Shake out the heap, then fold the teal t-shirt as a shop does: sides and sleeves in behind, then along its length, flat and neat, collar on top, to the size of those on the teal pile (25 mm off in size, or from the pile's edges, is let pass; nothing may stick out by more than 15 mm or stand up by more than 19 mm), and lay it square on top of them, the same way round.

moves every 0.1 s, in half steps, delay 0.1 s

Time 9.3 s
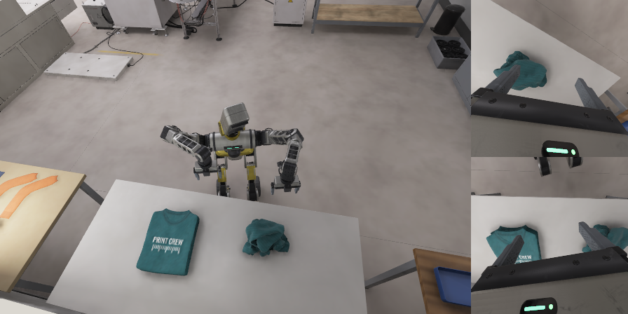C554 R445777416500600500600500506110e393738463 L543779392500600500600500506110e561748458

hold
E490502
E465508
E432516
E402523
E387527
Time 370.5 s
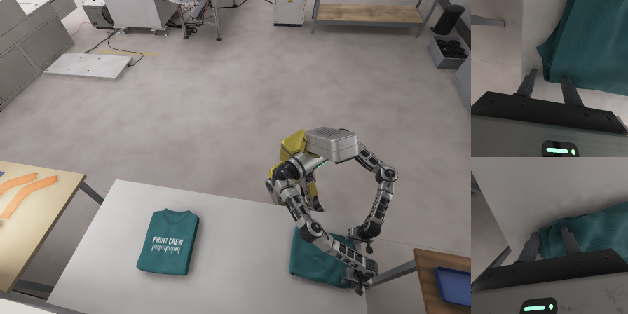C554 R618844295482597483404486525044e568772340 L638846350487599504403487522048e676775411

R497500501
hold
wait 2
R500504500
R503508499502502501500
R507506498
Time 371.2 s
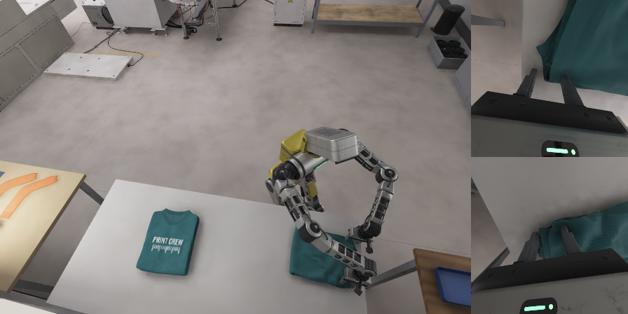C554 R617844296482597483404486525044e566772339 L638846350487599504403487522048e676775411

R513502498
R515500499
R513500498
R513500498
R513502498
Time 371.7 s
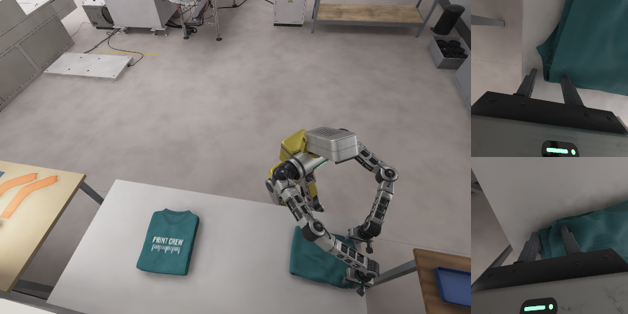C554 R620845295481597484404485525044e571774341 L638846350487599504403487522048e676775411

R515502499
R513498498501500498506
R508486501
R502474501498500499500
R497466501
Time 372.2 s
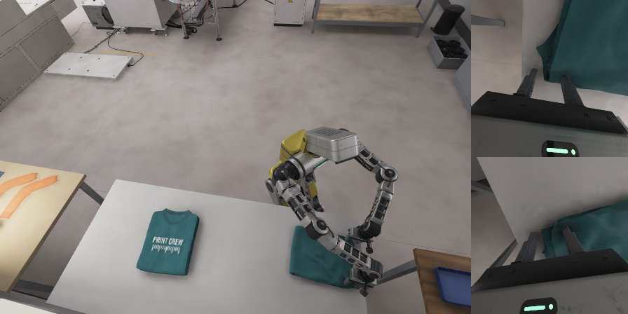C554 R623844295482597484404486525050e575774343 L638846350487599504403487522048e676775411

R497468503500500500512
R497480508505502497500
R496494511508502496500
R496502511508502496500
R496504511508504496500
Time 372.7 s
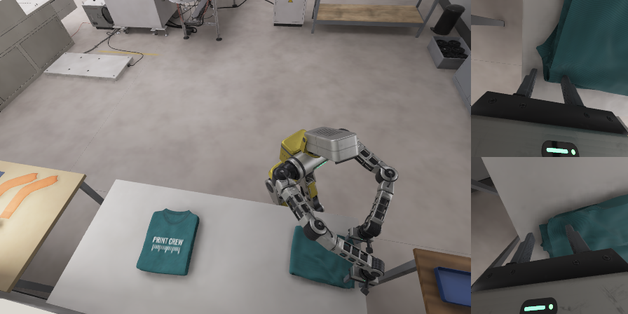C554 R622838297483598487404487526062e570770341 L638846350487599504403487522048e676775411

R497512508
R499520502
R500524500
R500522500
R500522500
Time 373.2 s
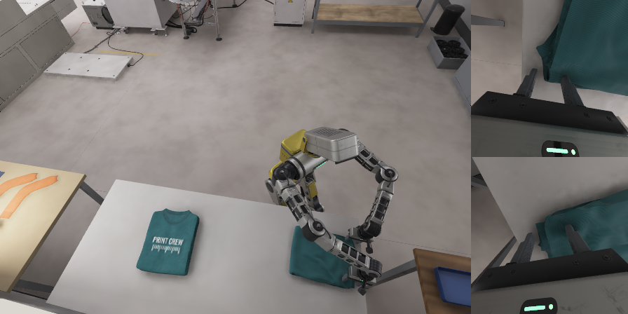C554 R622841298484598490405488527062e570772341 L638846350487599504403487522048e676775411

R500520500
R500514500
hold
hold
hold
